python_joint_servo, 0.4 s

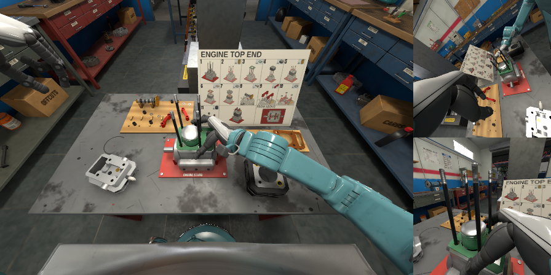R joints 43 29 -56 135 17 -65 84, 433 35 133, 4 72 -69, 98 9 15, 96, tips 16 -13 123, 21 108 123, 4 106 125. L joints 96 75 -48 109 116 -90 -19, 431 315 328, 0 0 -100, -50 87 0, 11, tips 15 -28 125, 15 -65 126, 6 -43 74. Torso joints 213. Base. Head 0 55. Camera 181 0 495, 57 0 -82, 0 -100 0
right.servo_j([0.754, 0.512, -0.969, 2.349, 0.294, -1.130, 1.472])
right.gripper.move(0.096)
right.move_thumb(0.016, -0.013, 0.123)
right.move_index(0.021, 0.108, 0.123)
right.move_middle(0.004, 0.106, 0.125)
left.servo_j([1.680, 1.312, -0.831, 1.901, 2.018, -1.572, -0.325])
left.gripper.move(0.011)
left.move_thumb(0.015, -0.028, 0.125)
left.move_index(0.015, -0.065, 0.126)
left.move_middle(0.006, -0.043, 0.074)
torso.move(0.213)
base.move(0.000, 0.000, 0.000)
head.move(0.001, 0.959)

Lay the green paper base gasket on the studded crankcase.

right.servo_j([0.765, 0.507, -0.965, 2.352, 0.304, -1.143, 1.472])
right.move_index(0.021, 0.104, 0.125)
left.servo_j([1.680, 1.314, -0.830, 1.902, 2.019, -1.571, -0.325])
left.move_thumb(0.015, -0.029, 0.125)
left.move_index(0.015, -0.064, 0.126)
left.move_middle(0.006, -0.043, 0.075)
head.move(-0.001, 0.960)
